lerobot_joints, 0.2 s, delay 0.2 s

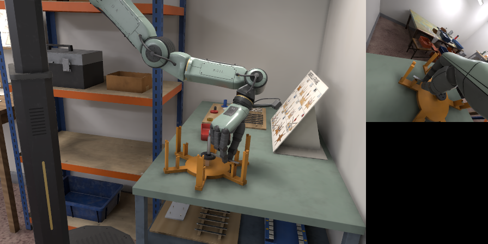R joints 46 38 45 -36 -105 122, 376 -496 68, -7 -6 -100, -98 -17 8, 0, tips 20 46 149, 22 67 150, 8 54 76, -13 52 67. Torso joints 779. Base. Camera -175 -1171 470, 47 82 -32, 87 -49 3
{"j1.pos": 45.8, "j2.pos": 38.5, "j3.pos": 45.5, "j4.pos": -36.2, "j5.pos": -105.4, "j6.pos": 121.8, "grip.pos": 0, "thumb_x.pos": 19.9, "thumb_y.pos": 46.3, "thumb_z.pos": 148.7, "index_x.pos": 21.9, "index_y.pos": 66.7, "index_z.pos": 149.8, "middle_x.pos": 7.9, "middle_y.pos": 54.3, "middle_z.pos": 75.8, "ring_x.pos": -13.5, "ring_y.pos": 51.9, "ring_z.pos": 67.3, "t1.pos": 779.3, "forward.pos": 0.0, "left.pos": 0.0, "turn_left.pos": 0.0}

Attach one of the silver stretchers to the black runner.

{"j1.pos": 45.6, "j2.pos": 38.3, "j3.pos": 45.7, "j4.pos": -36.2, "j5.pos": -105.6, "j6.pos": 121.9, "grip.pos": 0, "thumb_x.pos": 22.0, "thumb_y.pos": 57.8, "thumb_z.pos": 145.3, "index_x.pos": 23.8, "index_y.pos": 55.0, "index_z.pos": 145.7, "middle_x.pos": 7.9, "middle_y.pos": 54.3, "middle_z.pos": 75.7, "ring_x.pos": -13.5, "ring_y.pos": 52.0, "ring_z.pos": 67.3, "t1.pos": 779.3, "forward.pos": 0.0, "left.pos": 0.0, "turn_left.pos": 0.0}
